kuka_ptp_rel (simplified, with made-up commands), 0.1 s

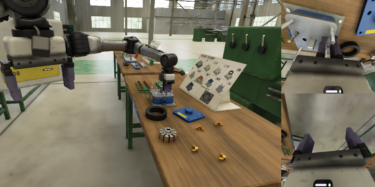R joints 105 26 -88 94 -76 97 -110, 519 -77 1131, 0 0 -100, 0 -100 0, 94. L joints 104 100 -114 104 85 -81 62, 333 612 915, 0 0 -100, 84 -54 0, 17. Torso joints 304. Camera 911 -175 1256, -66 66 -36, 70 72 2

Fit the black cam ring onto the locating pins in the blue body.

L: PTP_REL {A1 0.31, A2 0.23, A3 1.36, A4 0.26, A5 0.27, A6 -1.65, A7 -0.06}
